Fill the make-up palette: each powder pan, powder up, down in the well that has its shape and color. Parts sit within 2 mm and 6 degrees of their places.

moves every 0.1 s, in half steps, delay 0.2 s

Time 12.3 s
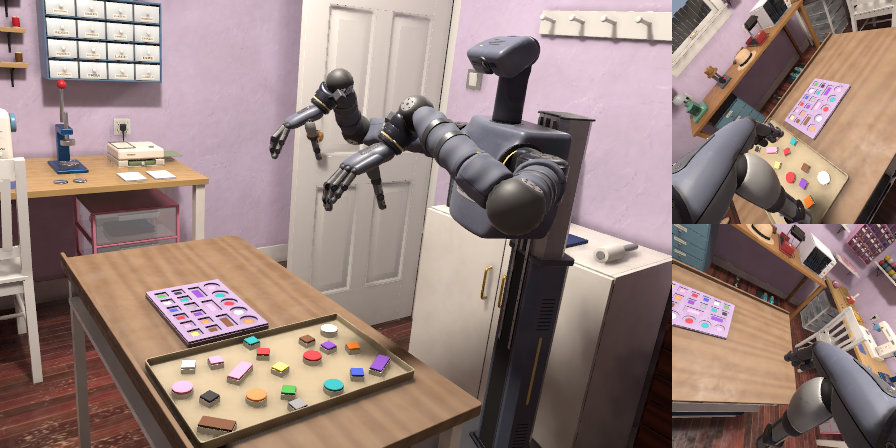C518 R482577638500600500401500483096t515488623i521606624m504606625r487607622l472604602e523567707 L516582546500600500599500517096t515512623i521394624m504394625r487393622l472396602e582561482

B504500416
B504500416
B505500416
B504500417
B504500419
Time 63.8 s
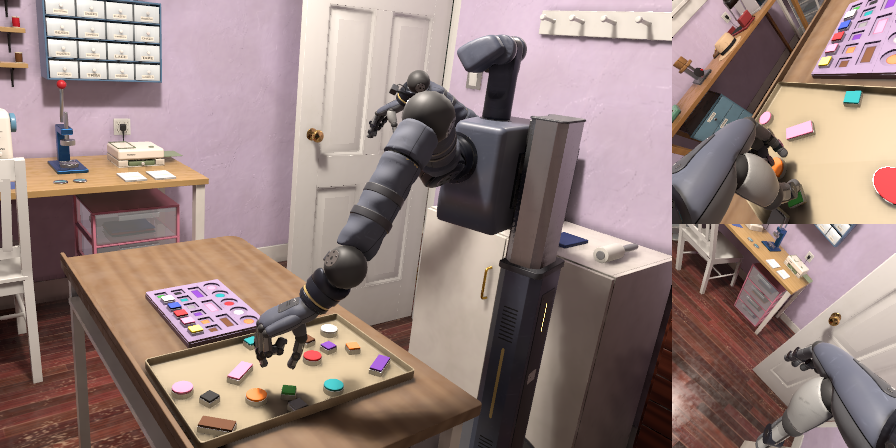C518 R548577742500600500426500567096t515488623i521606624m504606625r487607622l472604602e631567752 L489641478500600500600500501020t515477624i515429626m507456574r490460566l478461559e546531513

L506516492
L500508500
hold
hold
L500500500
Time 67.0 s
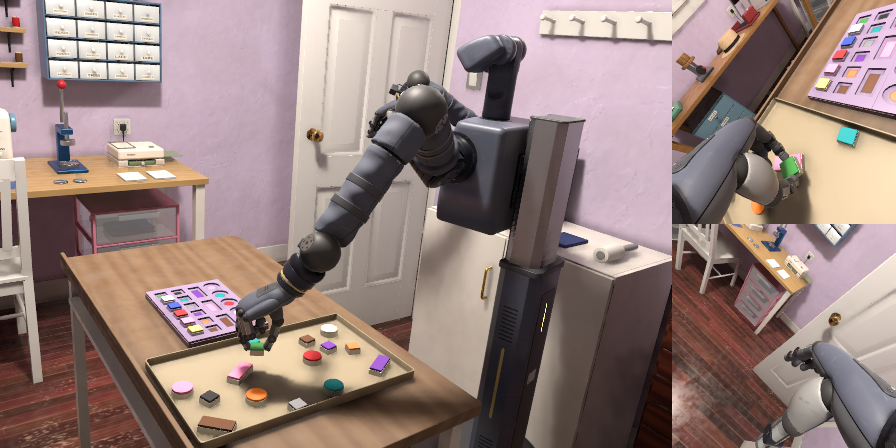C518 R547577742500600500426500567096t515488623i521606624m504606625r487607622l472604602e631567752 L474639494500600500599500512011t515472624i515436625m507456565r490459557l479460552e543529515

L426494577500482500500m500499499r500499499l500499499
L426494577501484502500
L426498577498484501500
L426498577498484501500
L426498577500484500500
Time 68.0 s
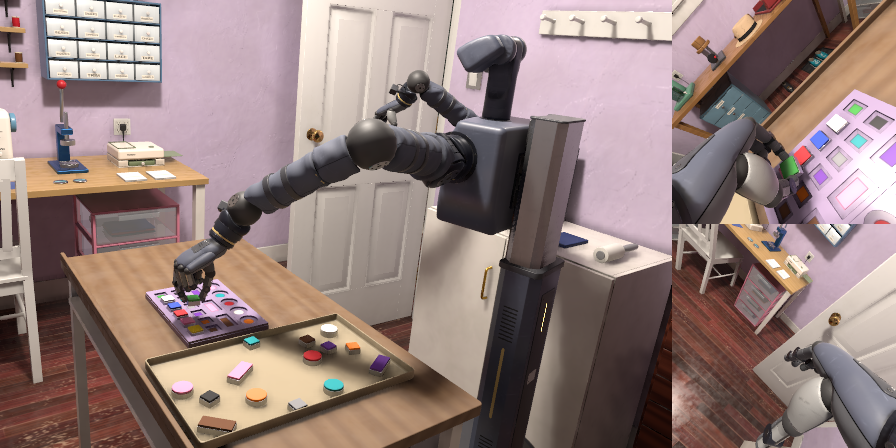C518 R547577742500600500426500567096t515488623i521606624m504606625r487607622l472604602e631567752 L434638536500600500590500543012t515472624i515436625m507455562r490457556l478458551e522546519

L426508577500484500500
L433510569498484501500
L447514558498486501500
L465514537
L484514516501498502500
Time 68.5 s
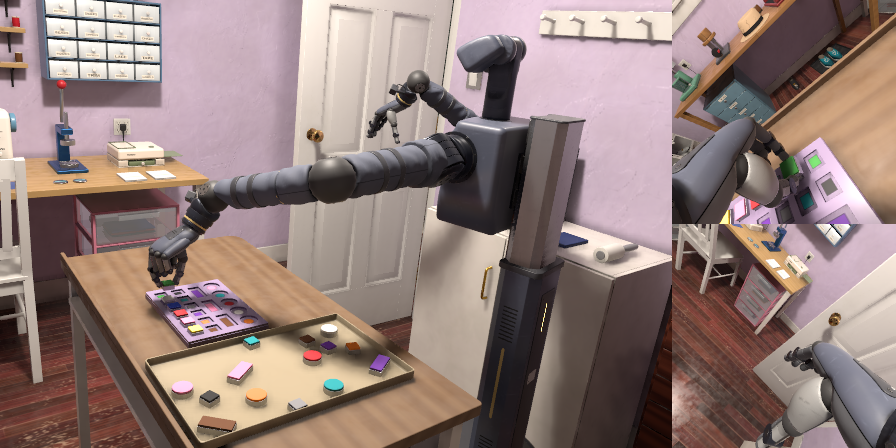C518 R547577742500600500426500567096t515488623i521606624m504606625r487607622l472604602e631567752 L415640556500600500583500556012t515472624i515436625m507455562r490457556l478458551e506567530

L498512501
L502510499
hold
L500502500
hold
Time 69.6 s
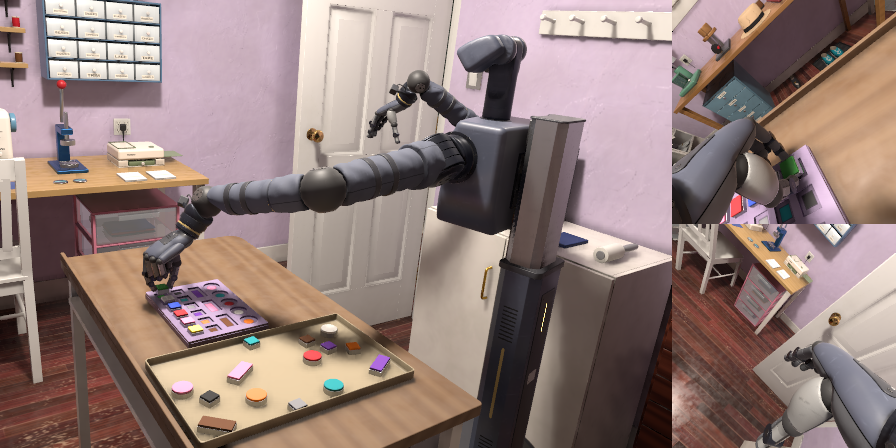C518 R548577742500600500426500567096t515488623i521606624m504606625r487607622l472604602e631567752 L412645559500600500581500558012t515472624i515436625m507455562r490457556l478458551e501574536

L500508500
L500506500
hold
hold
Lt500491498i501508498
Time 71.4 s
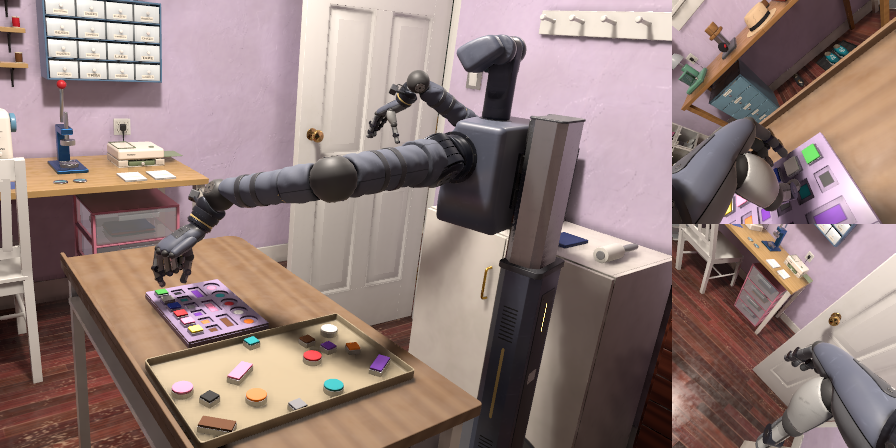C518 R547577742500600500426500567096t515488623i521606624m504606625r487607622l472604602e631567752 L422638555500600499581500559020t515478624i515429625m506456571r490459561l479460555e508564528

L600498458502494499500
L599500456499494498500r500501501
L599500456499496498500
L599500456502496499500l501501501
L599502456502494499500
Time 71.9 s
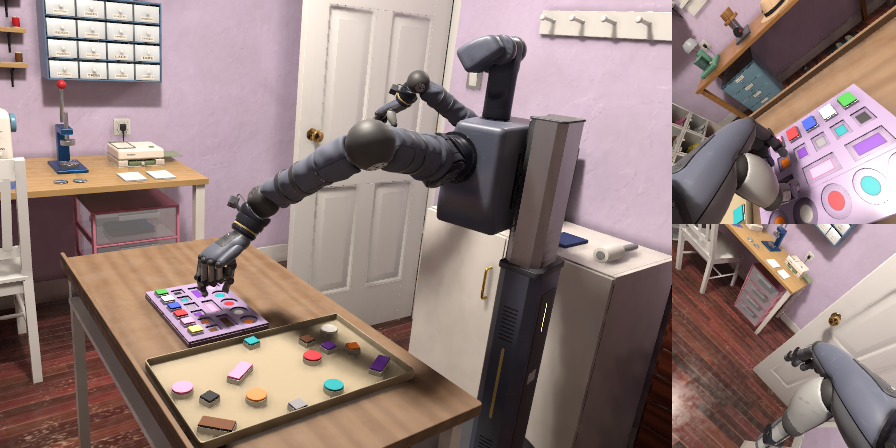C518 R547577742500600500426500567096t515488623i521606624m504606625r487607622l472604602e631567752 L449637543499600499578501563020t515478624i515428625m506457574r490459565l478460559e523545518

L598504458
L598506458499496498500
L598506458499494498500
L598510458502494499500
L594514460502496499500
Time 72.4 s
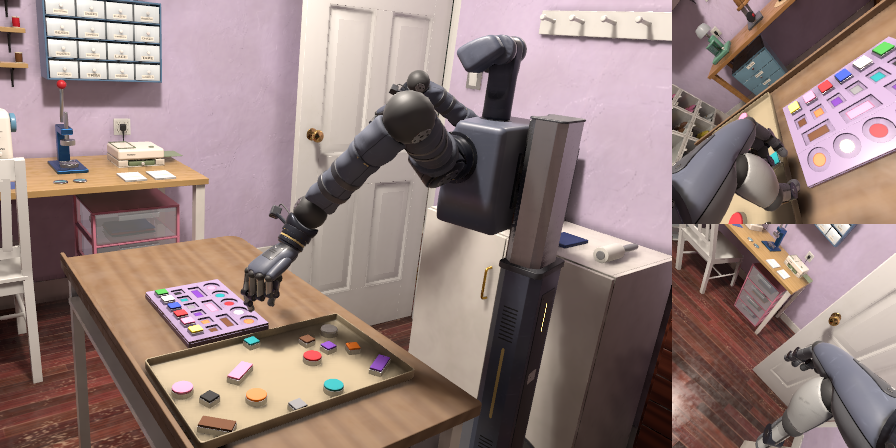C518 R547577742500600500426500567096t515488623i521606624m504606625r487607622l472604602e631567752 L476638531500600500575501566020t515478624i515428625m506457574r490459566l479461560e539531516

L580520465500496500500
L559522474
L530522486499498498500
L509516495
L500510500
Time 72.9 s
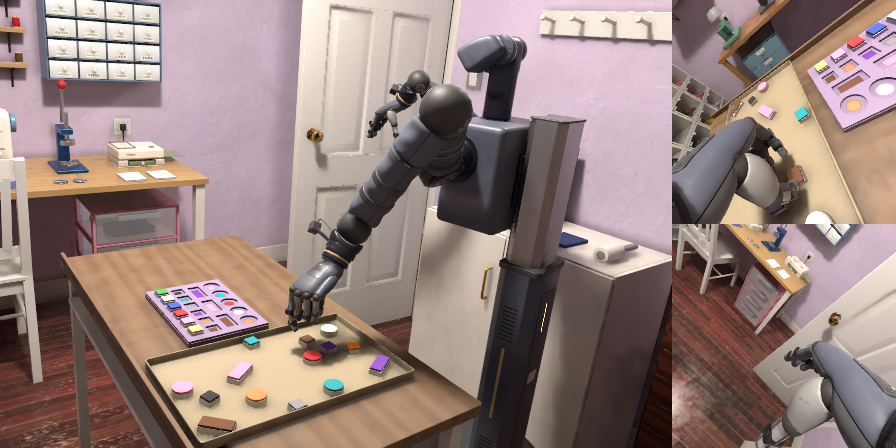C518 R548577742500600500426500567096t515488623i521606624m504606625r487607622l472604602e631567752 L498642521499600500572500569020t515478624i515428625m506457574r490459566l479461560e554528513

hold
hold
hold
L497512500
L497526500
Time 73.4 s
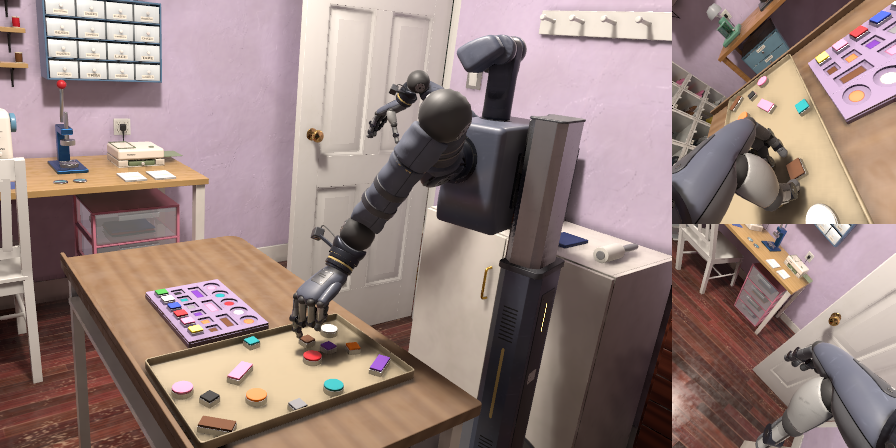C518 R547577742500600500426500567096t515488623i521606624m504606625r487607622l472604602e631567752 L500645521500600500572500570020t515478624i515428625m506457574r490459566l479461560e553530513

L497524500
L499512498
L502504499
hold
hold
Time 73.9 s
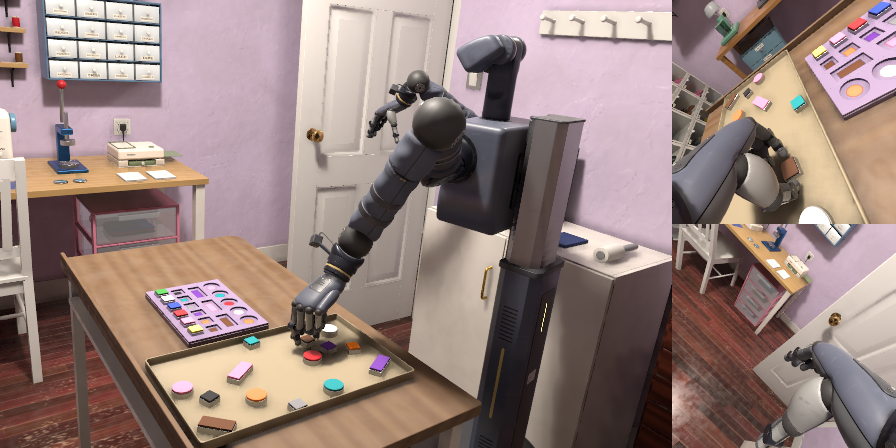C518 R547577741500600500426500567096t515488623i521606624m504606625r487607622l472604602e631567752 L499649520500600500572500570020t515478624i515428625m506457574r490459566l479461560e551533511

L498500501
Lt500497500i500504500
Lt500496500
Li500505500
Lt500497500i500505500
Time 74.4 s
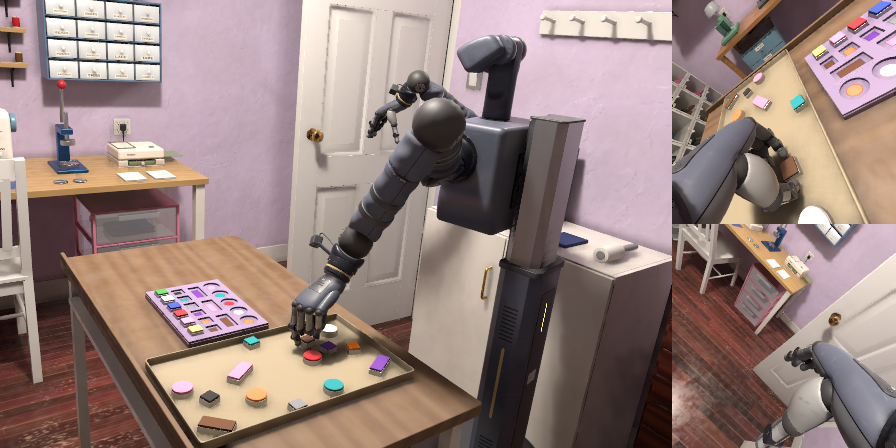C518 R547577742500600500426500567096t515488623i521606624m504606625r487607622l472604602e631567752 L499649521500600500572500570019t515477624i515429625m506457574r490459566l479461560e551534511

Lt500497500i500505500
Lt500497500i500505500
Lt500499500i500503499
Lt501495499i501506498m500500498r500500499l500499498
Lt501490498i501510497m500500497r500500497l500500497
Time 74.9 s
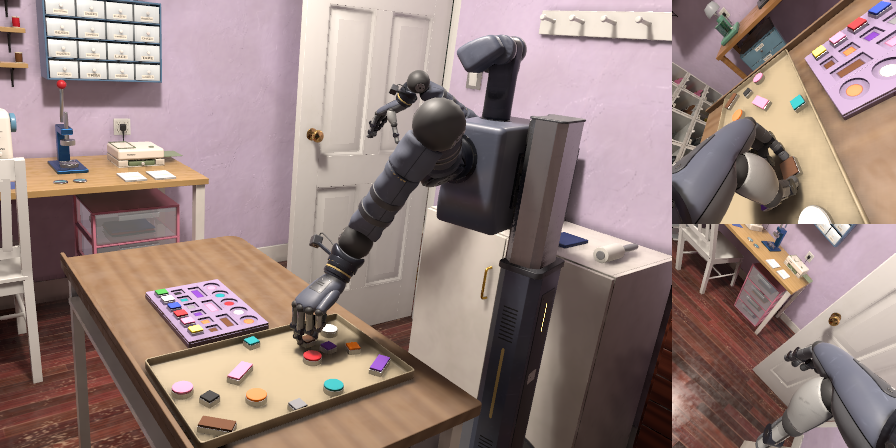C518 R547577742500600500426500567096t515488623i521606624m504606625r487607622l472604602e631567752 L499649521500600500572500570013t515473624i515435626m506456574r490459566l479461560e551534511

Lt501489497i501510497m500500497l501500497
L500498500t501488497i501511497m500500497r500500497l501500497
L500484500m500500497r500500497
L497468500m500500497l500500498
L483460501500502500500m500500497r500500497l500500498
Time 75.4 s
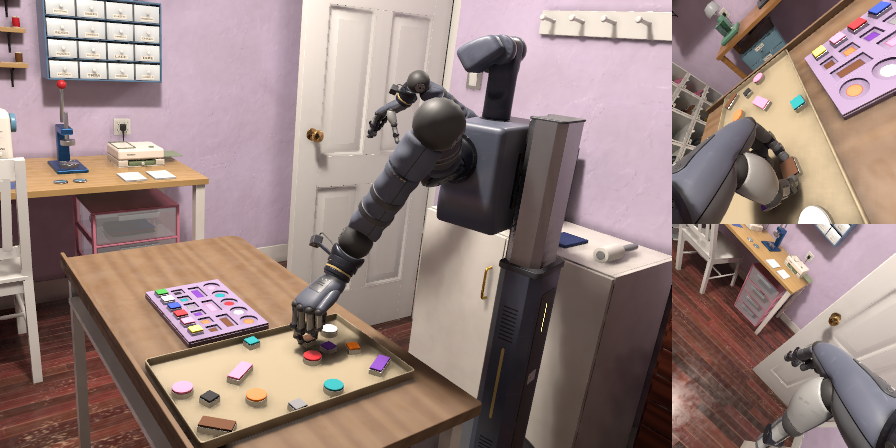C518 R547577742500600500426500567096t515488623i521606624m504606625r487607622l472604602e631567752 L499649521500600500572500570011t515472624i515436625m506456570r490460562l479461556e551533511

L464462504500504500500
L440468503500506500500i502511497m500500497r500499497l500499498
L419476505502508499500
L409484506500508500500m500500497l500499498
L409490506501508502500r499499498
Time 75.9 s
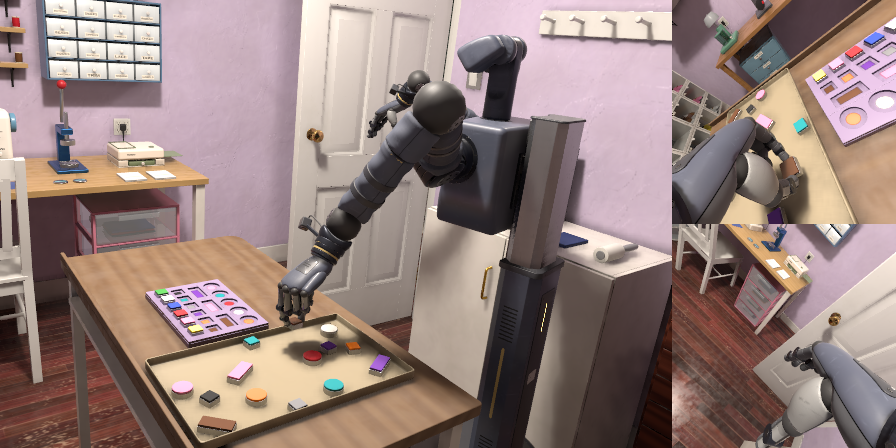C518 R548577742500600500426500567096t515488623i521606624m504606625r487607622l472604602e631567752 L489639521500600500574500567011t515472624i515436625m506456566r490459558l479460553e550527515

L409494506501508502500
L409496506500508500500m500499499l500499499
L409502506498508501500
L411506506498506501500
L427514506500506500500
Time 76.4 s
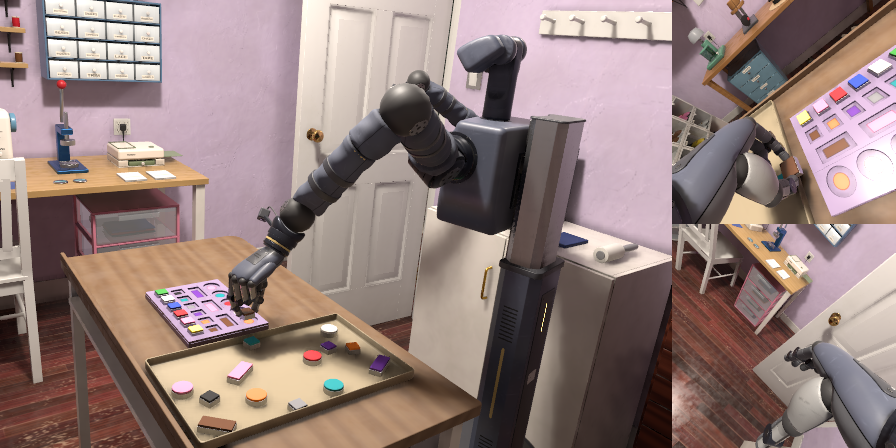C518 R548577742500600500426500567096t515488623i521606624m504606625r487607622l472604602e631567752 L462637523500600500579500561012t515472624i516436625m506455563r490458556l478459551e533531518

L447518505
L473516502500502503500
L492514499
L500510500
L502508499
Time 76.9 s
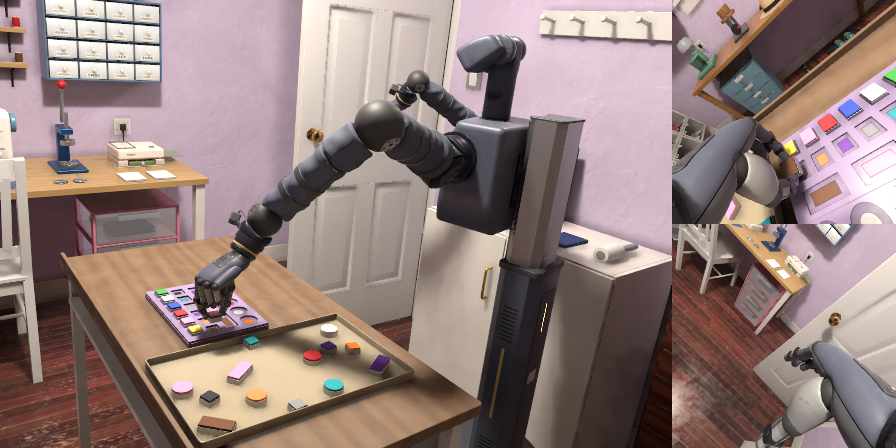C518 R547577742500600500426500567096t515488623i521606624m504606625r487607622l472604602e631567752 L449641524500600500581500558012t515472624i516436625m506455563r490458556l478459551e525537520

hold
L500500500
hold
hold
L500508503
L500516503
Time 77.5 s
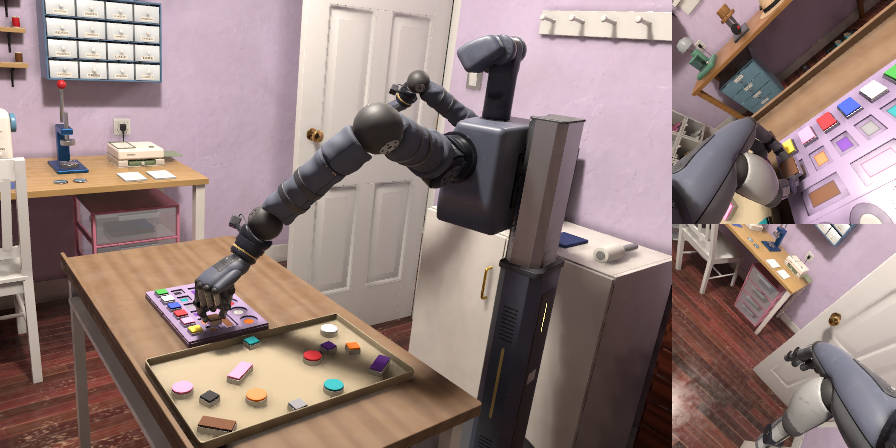C518 R547577742500600500426500567096t515488623i521606624m504606625r487607622l472604602e631567752 L449643524500600500581500558012t515472624i516436625m506455563r490458556l478459551e525539520

L500516503
L500512500
L502510499
L502508499
L500504500
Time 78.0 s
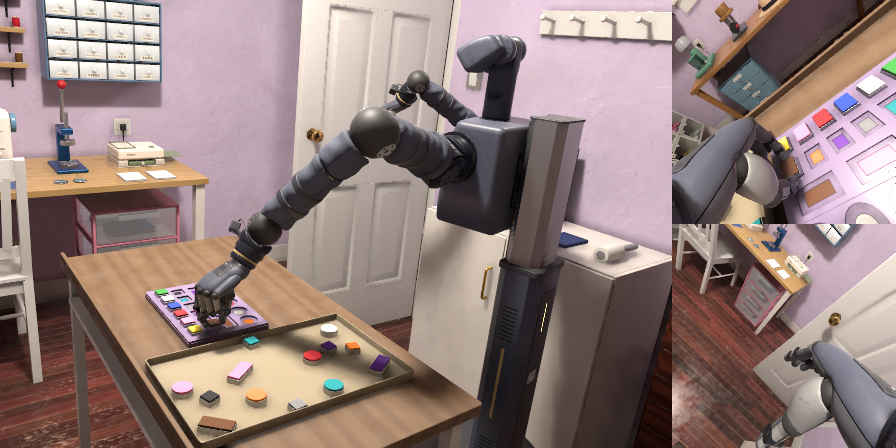C518 R547577742500600500426500567096t515488623i521606624m504606625r487607622l472604602e631567752 L449646525500600500581500558012t515472624i516436625m506455563r490458556l478459551e523541520

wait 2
L501500502
Lt500491498i501508498r500499500
Lt500497499i500503499
L500498500t500501500i500499500r500501500
L500496500t500502500i500498500r500501500
Lt500503500i500497500
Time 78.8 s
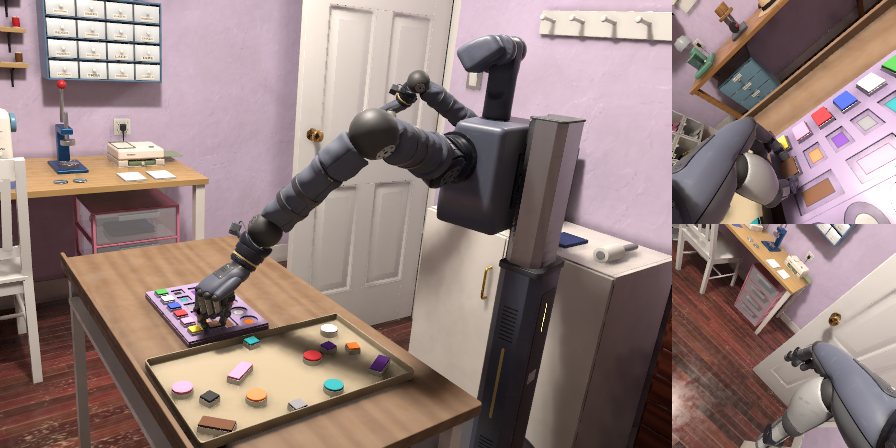C518 R547577742500600500426500567096t515488623i521606624m504606625r487607622l472604602e631567752 L449647525500600500581500558012t515473624i515436625m506455563r490458556l478459551e523541520

L501492502i500498500
L501486502t500501500
L502474499i500499500m500501504r500500503l500501501
L506466498i500499500m500500506r500501504l501502505
L529468497500502500500i500499500m500500506r500501507
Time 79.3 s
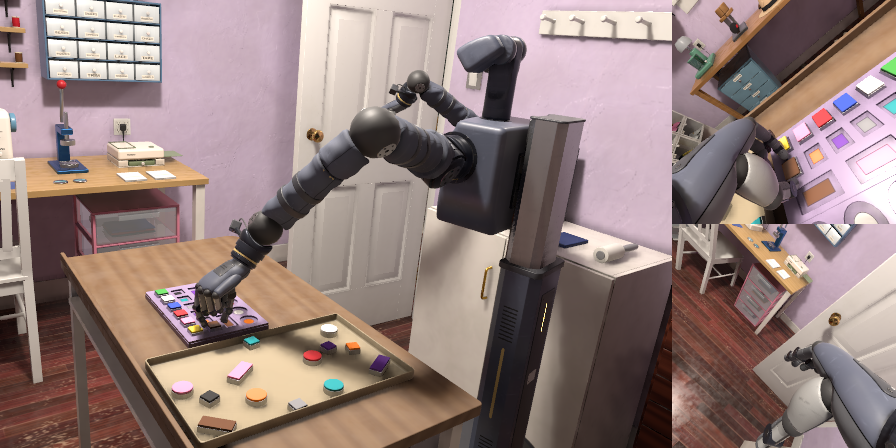C518 R547577742500600500426500567096t515488623i521606624m504606625r487607622l472604602e631567752 L450645525500600500581500558017t515476624i515432625m506455563r490459556l478459551e524540520

L557474494500506500500m500499504
L584482492500510500500m500500502r500500504l500500502
L603488489500512500500m500500502r500500502l500500502
L610494489502512499500m500500502r500500502
L612496487502512499500m500500502r500500502l500500502
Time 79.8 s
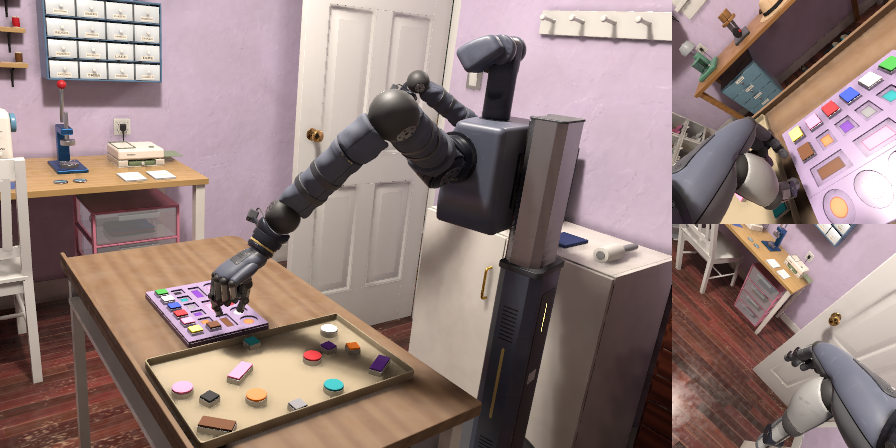C518 R547577742500600500426500567096t515488623i521606624m504606625r487607622l472604602e631567752 L461638524500600500583501555018t515476624i515431625m506455570r490460564l479461556e533531518

L611500486500514500500m500500502
L609502487500514500500l500500502
L610504489500512497500l501500501
L608506488500512497500m500501501
L592508491500510500500e553478513
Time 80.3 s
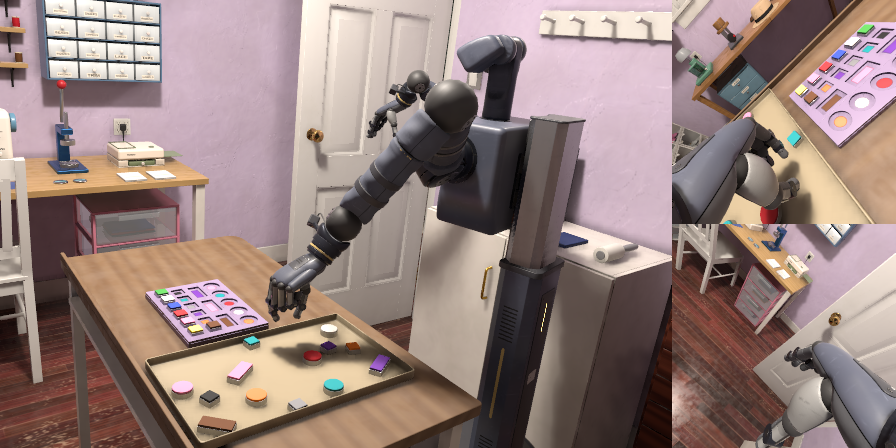C518 R547577742500600500426500567096t515488623i521606624m504606625r487607622l472604602e631567752 L491637520499600500590501545018t515476624i515431625m506456573r490460566l478461559e559525514

L577510493500508500500e496458524
L570512494500508497500m500500501e475460523
L563518494500510497500e488482510
L557524494500508500500e502502499
L537522495e502512493
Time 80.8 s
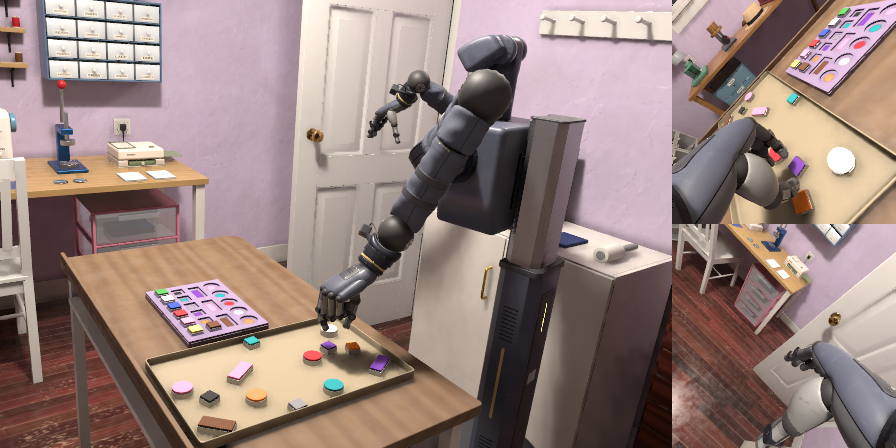C518 R548577742500600500426500567096t515488623i521606624m504606625r487607622l472604602e631567752 L515639518500600500593500537017t515476624i515431625m507457574r490460566l479461559e570519517

L513518497500502500500e494512492
hold
L496504501
hold
hold
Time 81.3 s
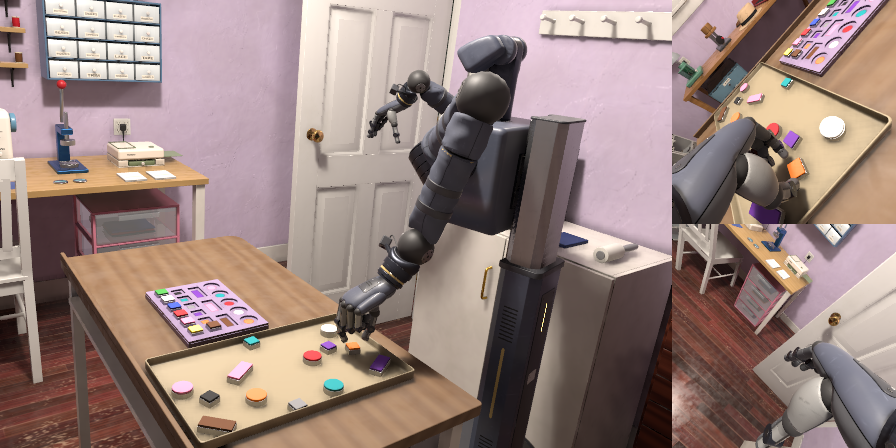C518 R548577742500600500426500567096t515488623i521606624m504606625r487607622l472604602e631567752 L523644517500600500594500533017t515476624i515431625m507457574r490460566l479461559e570521516

L500512500t500502500i499498500
L498526501500502500500
L498524501i500498500
L500514500
hold
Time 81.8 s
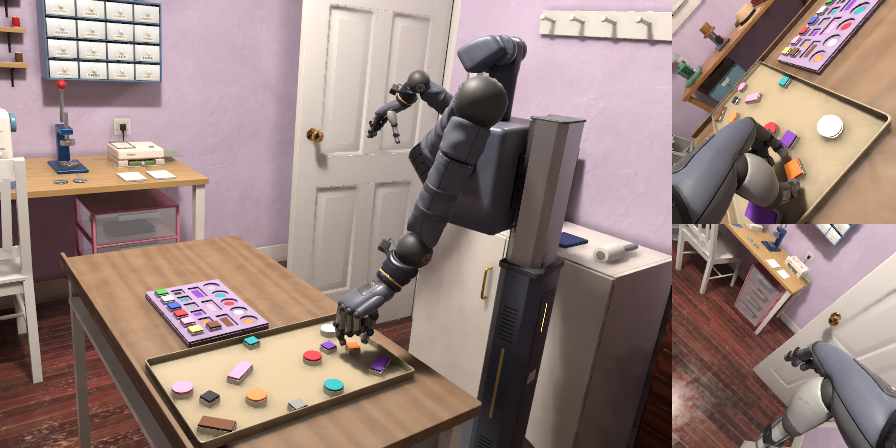C518 R548577742500600500426500567096t515488623i521606624m504606625r487607622l472604602e631567752 L523647517500600500595500532019t515477624i515430625m507457574r490460566l479461559e568524515

hold
hold
hold
Lt501496500i500504500
Lt501495500i500505500
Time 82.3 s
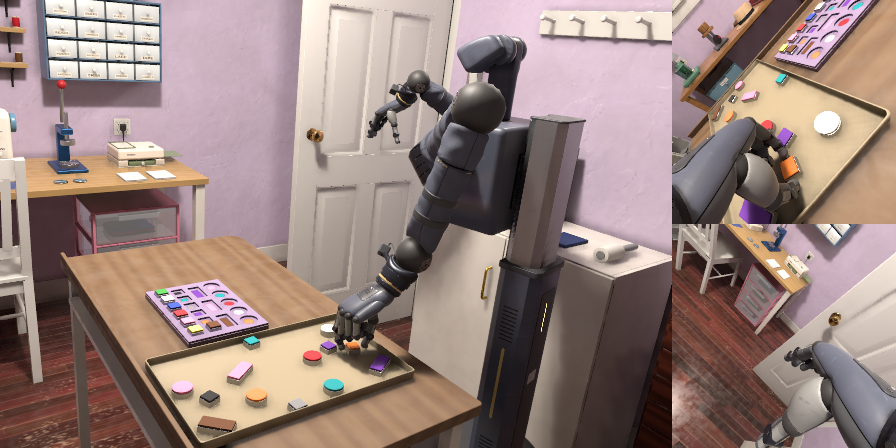C518 R548577742500600500426500567096t515488623i521606624m504606625r487607622l472604602e631567752 L523649517500600500595500532020t514478624i515429625m507456575r490460566l479461559e568525514

Li500505500
Lt500496500i500505500
Lt500497500i500505500
Lt500499500i500502499
Lt500496499i500506498m500500499r500500499l500500499
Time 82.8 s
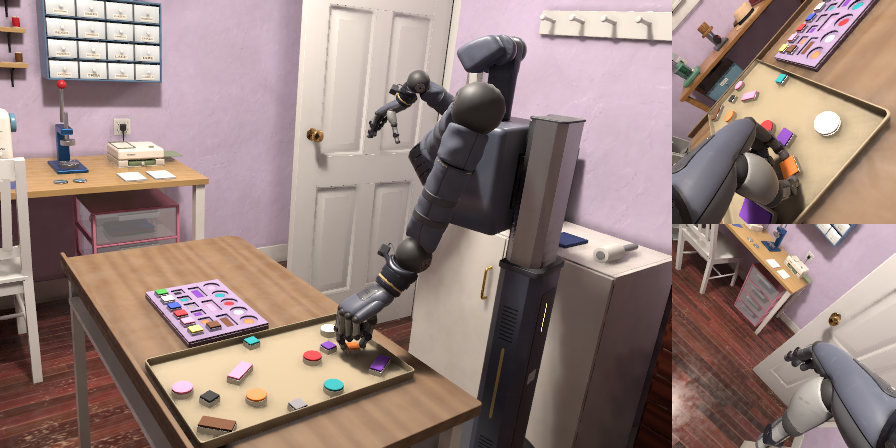C518 R548577742500600500426500567096t515488623i521606624m504606625r487607622l472604602e631567752 L523649517500600500595500532013t515473624i515434626m507456575r490460566l479461559e568525514

Lt500491498i501509497m500500497r500500497l500500497
L500498500t501489497i502510497
L500484500t501488497i502511497m500500497r500500497l501500497
L496468501m500500497r500500497l501499498
L477462504500498500500m500500497l501499498
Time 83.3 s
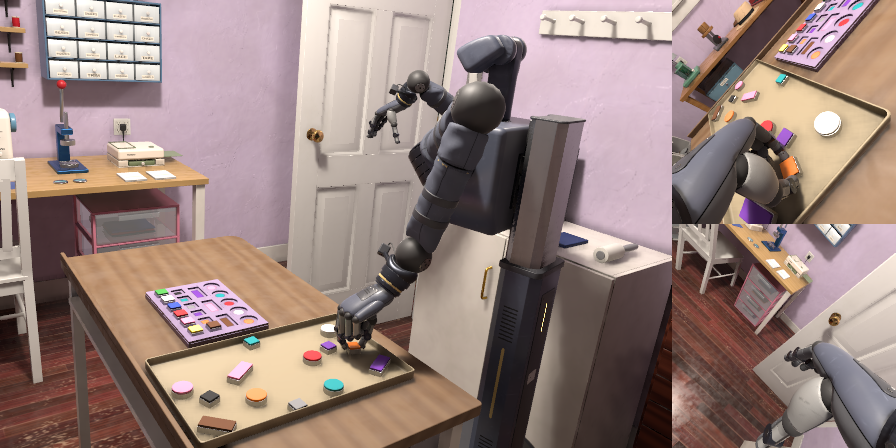C518 R547577742500600500426500567096t515488623i521606624m504606625r487607622l472604602e631567752 L523648517500600500595500532011t515472624i516436625m507456572r490460563l479461557e568525514

L454464510500494500500m500500497r500500497l500500498
L426472515500490500500e420470523
L405478517500490500500m500500497r500499497l500500498e400476526
L397484521500490500500e399484529
L397488521500490500500m500500497r500499498l500499498e415494526
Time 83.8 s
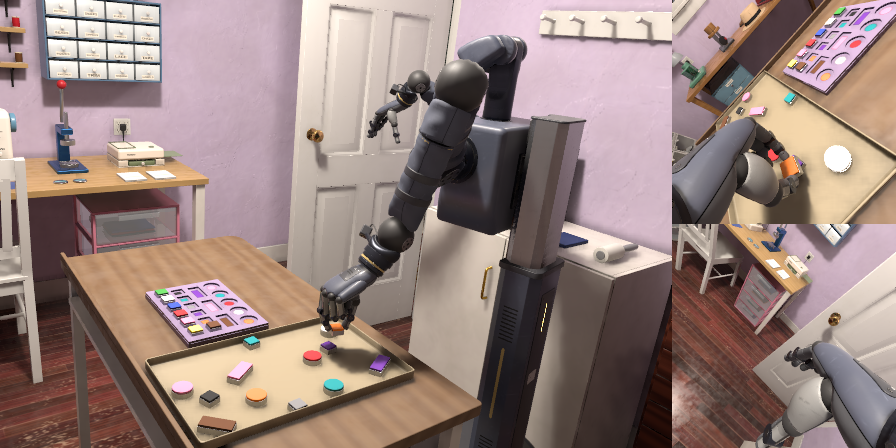C518 R548577742500600500426500567096t515488623i521606624m504606625r487607622l472604602e631567752 L511639519500600500593500537011t515472624i516436625m507456568r490460560l479460554e560517519

L399492522501488502500e424504524
L397494521500488503500m500499498r500499498l500499499
L397496521498490501500
L397498521500490500500
L397500521501488502500m500500499r499499499l500499500
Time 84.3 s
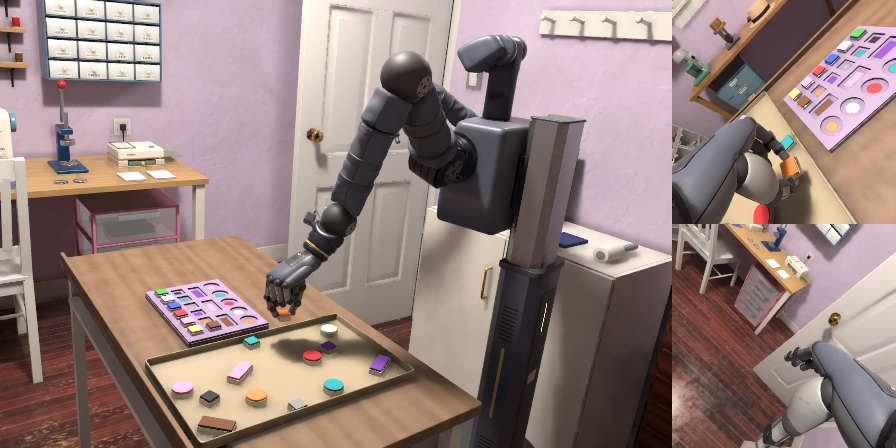C518 R548577741500600500426500567096t515488623i521606624m504606625r487607622l472604602e631567752 L483637525500600500589500546011t515472624i516436625m507456564r490458557l478459551e536515527

L397500521501488502500e425514550
L397502521498490501500e424516558
L400508521498490501500e428522560
L416514518501492502500e439528551
L436516514501494502500e454526538
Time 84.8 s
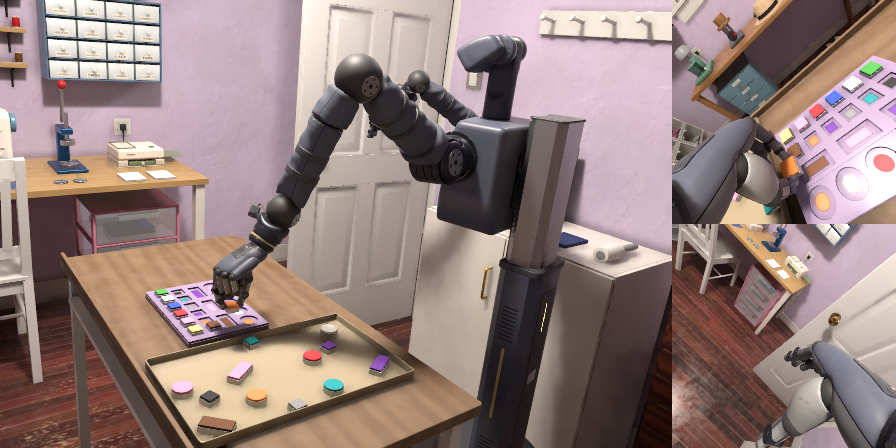C518 R548577742500600500426500567096t515488623i521606624m504606625r487607622l472604602e631567752 L452638531501600499583500556012t515472624i516436625m507455563r490457556l478458551e510520544

L467514507e474522516
L490514501e492516496
L502510499e499510490
L502506499e499506493
Le500502497
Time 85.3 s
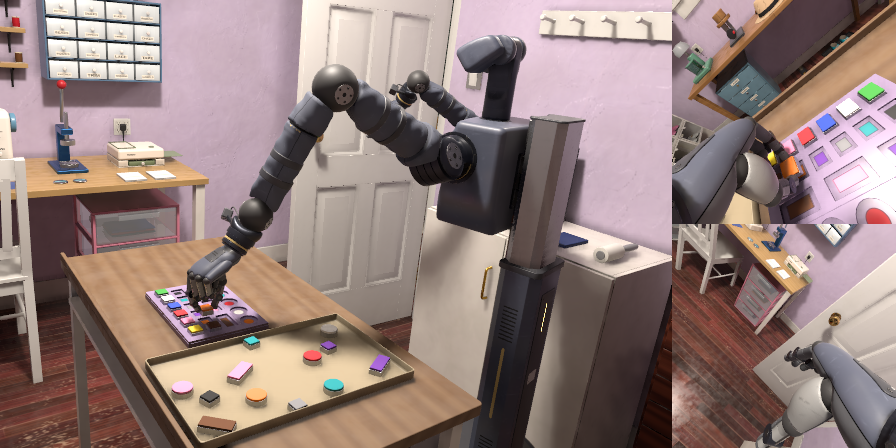C518 R547577742500600500426500567096t515488623i521606624m504606625r487607622l472604602e631567752 L444642533500600500582500558012t515472624i516436625m507455563r490457556l478458551e504525549

L500500500500498500500
L501500502
hold
hold
L500508500
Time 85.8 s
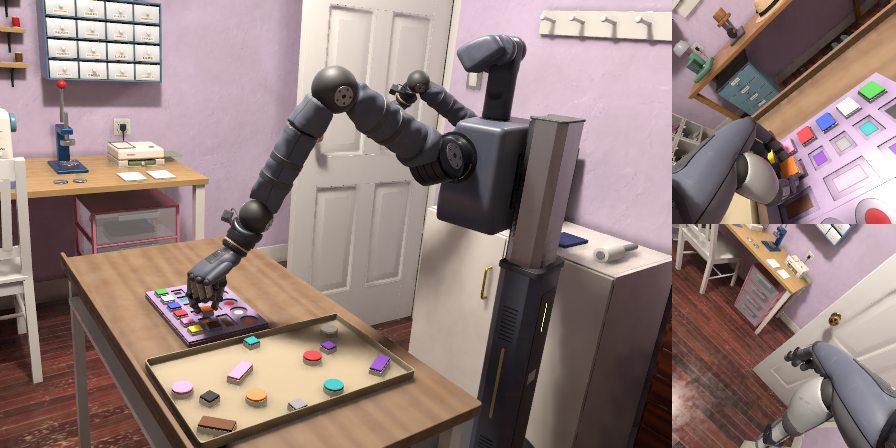C518 R547577742500600500426500567096t515488623i521606624m504606625r487607622l472604602e631567752 L444643533500600500581500558012t515472624i516436625m507455563r490457556l478458551e503525549

L500516500500498500500
L500516500
L500512500
L500508500
L502508499
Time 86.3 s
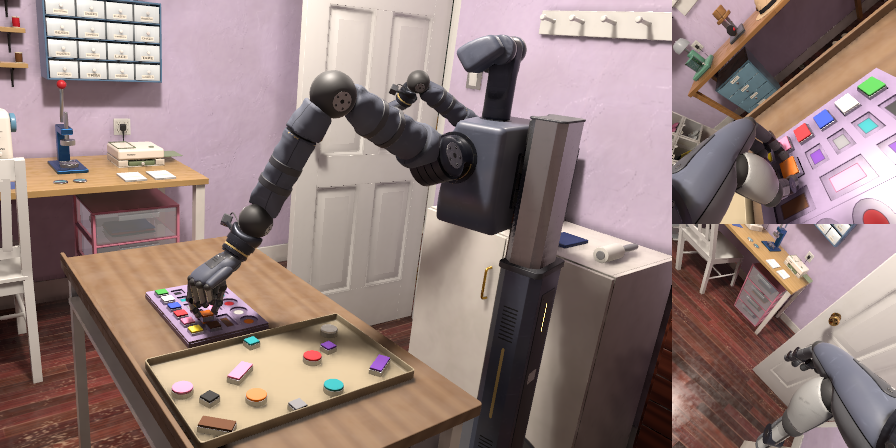C518 R547577742500600500426500567096t515488623i521606624m504606625r487607622l472604602e631567752 L444645533500600500581500559012t515472624i516436625m507455563r490457556l478458551e503527548

hold
L500502500
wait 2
L500498500t502491498i501507498
Lt500497499i500503499
L501496502t500501500i500499500
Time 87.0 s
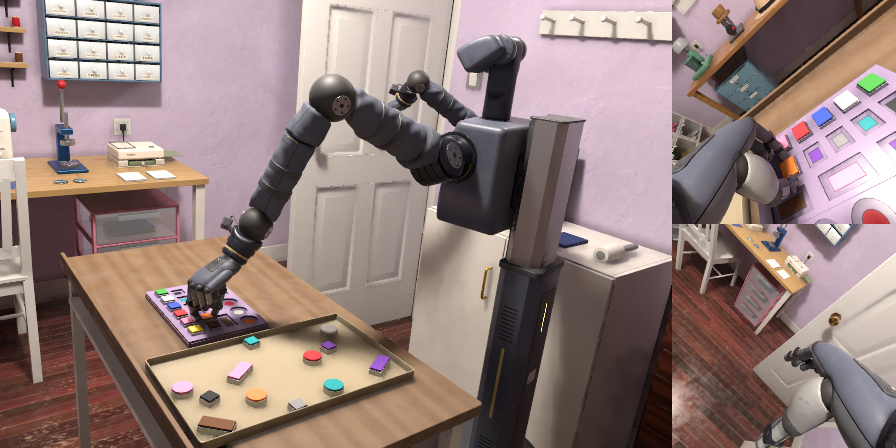C518 R547577742500600500426500567096t515488623i521606624m504606625r487607622l472604602e631567752 L444647533500600500581500559012t515472624i516436625m507455563r490457556l478458551e503529547

L501496502t499502500i500498500
L500492500t500502500i500498500
L502486499
L500474500t500501500i500499500m500500502r500501501l500501501
L506466501t500501500i500499500m500501506r501503503l500500503
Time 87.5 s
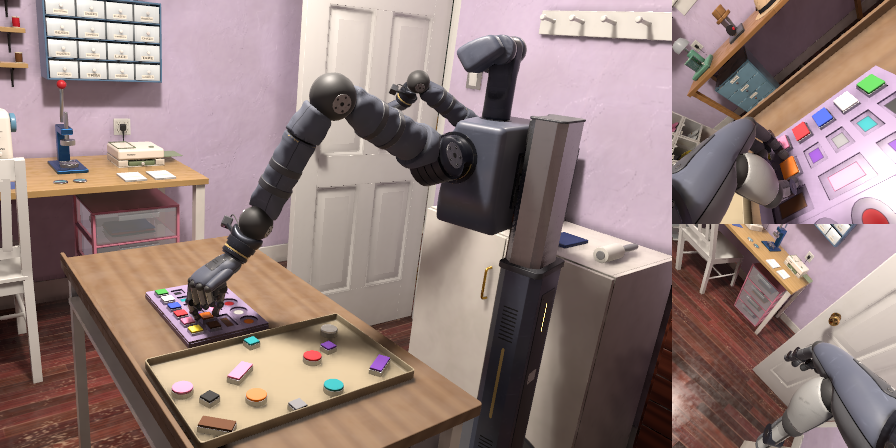C518 R547577742500600500426500567096t515488623i521606624m504606625r487607622l472604602e631567752 L444646533500600500581500559015t515474624i515433625m507455563r490457556l478458551e503528547

L527468495i500499500r500502506l500501504
L552476488500496500500i500499500m499500506l501502506
L577484480500494500500m500500502r500500503
L593488474500494500500m500500502r500500502l500500502
L600494474500494500500m500500502r500500502l500500502e556476461
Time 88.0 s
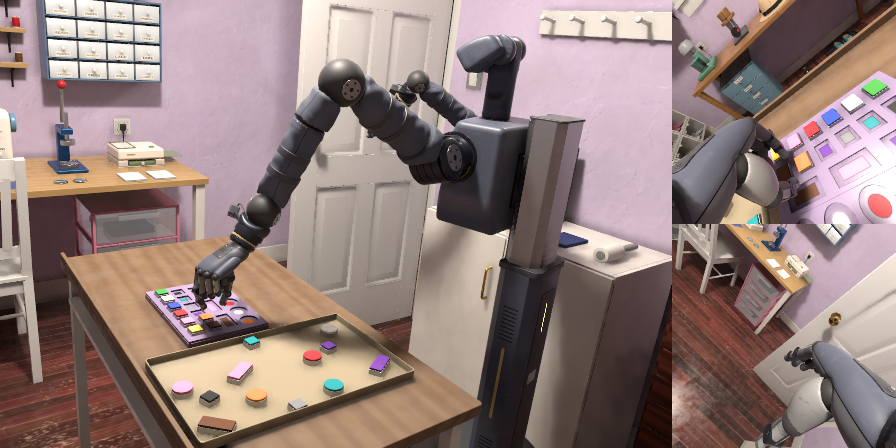C518 R547577742500600500426500567096t515488623i521606624m504606625r487607622l472604602e631567752 L449639532500600500580500560016t515475624i515431625m507456569r490460561l478459555e508521547

L600496474500494500500r500500502e559482458
L599500475499494498500m500500502r500500502e567488452
L599502475500494497500m500500502r500500502l501501501e573494450
L602506475502494499500m500500502e574498454
L602508475500494500500e567500462
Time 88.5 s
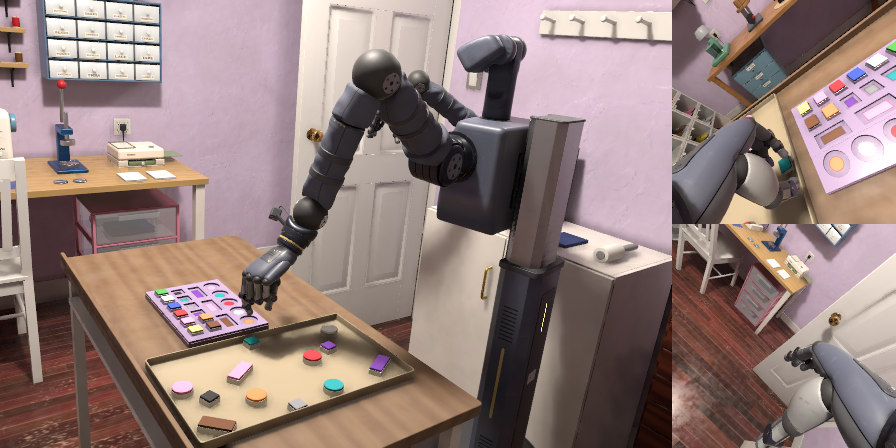C518 R547577742500600500426500567096t515488623i521606624m504606625r487607622l472604602e631567752 L476637525499600500576501565017t515475624i515431625m506457572r490460564l478460559e525515534

L600512474499494498500
L596514475499494498500
L579522479
L557526484500496500500
L530524493
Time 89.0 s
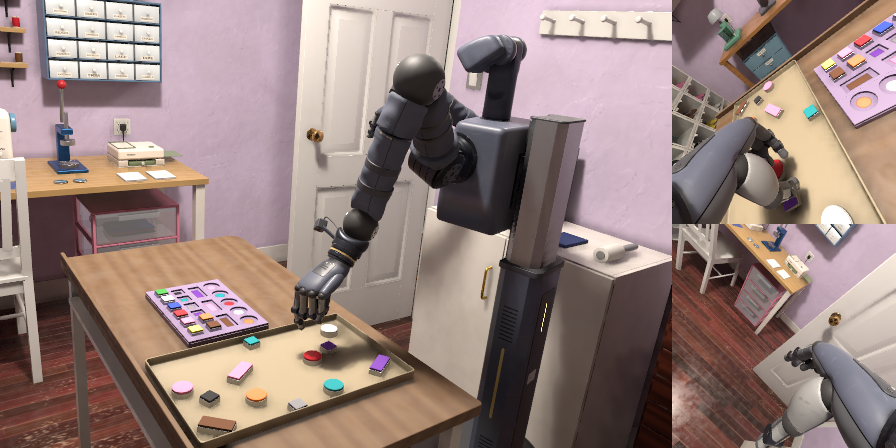C518 R548577742500600500426500567096t515488623i521606624m504606625r487607622l472604602e631567752 L503639518500600500573500569017t515475624i515431625m506457574r490460566l479461560e543516523

L510518497
hold
L500502500
hold
hold
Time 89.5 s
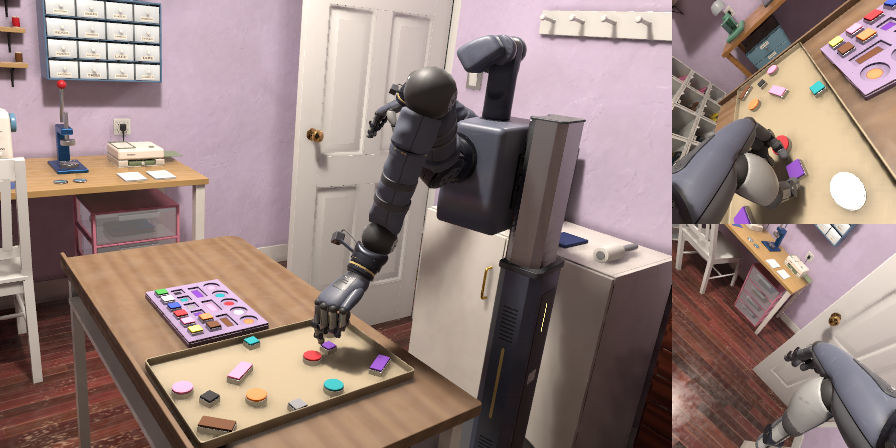C518 R547577742500600500426500567096t515488623i521606624m504606625r487607622l472604602e631567752 L510645516499600500572501570017t515475624i515431625m506457574r490460566l479461560e547521519

L500514500t500503500i500498500
L500526500e500528482
L499524498t500502500e502526483
L500514497e501514492
Le500506497
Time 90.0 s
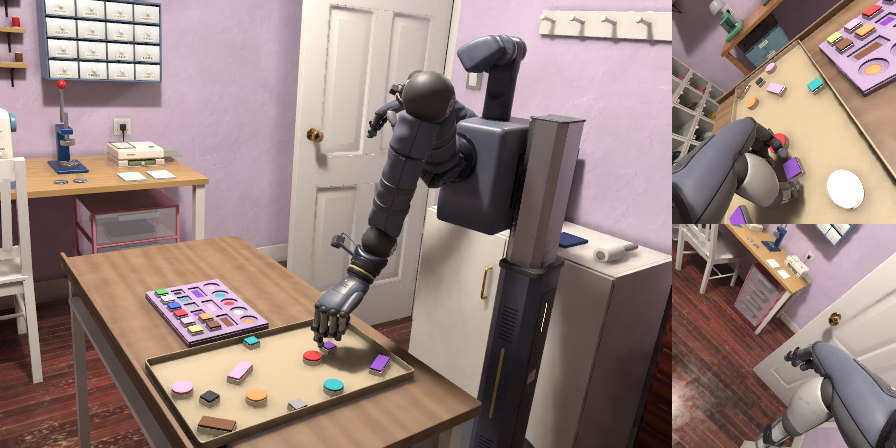C518 R547577742500600500426500567096t515488623i521606624m504606625r487607622l472604602e631567752 L510647516500600500572500570019t515477624i515430625m506457574r490460566l479461560e546524517

hold
hold
hold
Lt500496500i499503500
Lt500495500i499504500
Li500504500
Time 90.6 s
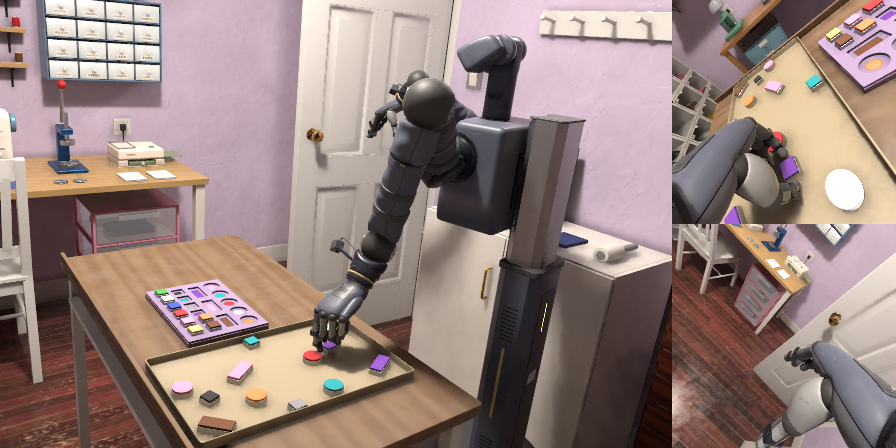C518 R547577742500600500426500567096t515488623i521606624m504606625r487607622l472604602e631567752 L510649515500600500572500570020t515478624i515429625m506457574r490460566l479461560e546526516

Lt500496500i500505500
Lt500497500i500505500
Lt500499500i500502500
Lt501497499i501503499l500500499
Lt501492498i502507498m500500498r500499498l500500498
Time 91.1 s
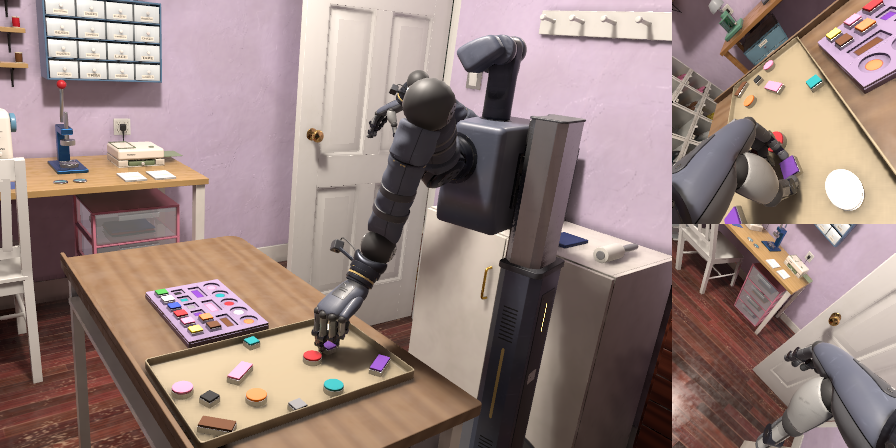C518 R547577742500600500426500567096t515488623i521606624m504606625r487607622l472604602e631567752 L510649515499600500572500570012t515473624i515434626m506457574r490460566l479461560e546526516

L500498500t501489497i502511497m500500497r500500497l501500497
L500484500i501510497m500500497r500500497
L497468503i501511497m500500497r500500497l501499497
L479462509m500500497r500500497
L458464515500502500500m500500497r500500497l500500498
